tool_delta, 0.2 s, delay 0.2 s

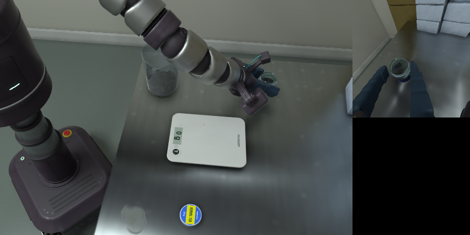R 297 703 643, 73 61 30, 37 0 -93, 74. Camera 1503, -1 79 61, 100 1 0

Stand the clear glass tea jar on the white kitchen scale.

R502501499500500500467
